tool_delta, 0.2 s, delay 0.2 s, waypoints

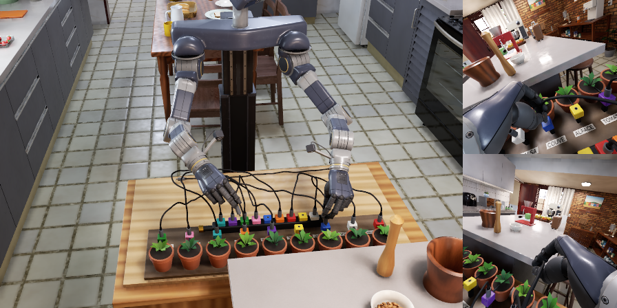R -2 880 1042, 58 78 -25, 20 -43 -88, 0, tips 15 37 125, 23 48 125, 6 54 126, -10 42 57, -22 41 53. L 278 978 1097, -27 94 -22, -11 19 97, 0, tips 16 -38 125, 23 -52 125, 6 -52 126, -10 -42 58, -22 -42 52. Base. Camera 1125, -1 56 83, 100 2 0

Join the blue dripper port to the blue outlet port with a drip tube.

R500501501501499500500t500507498i500499500m500495498r500500501l500500500 L496504506500485503501t500493498i499503499m500505498r499501501l500500500 B500500500
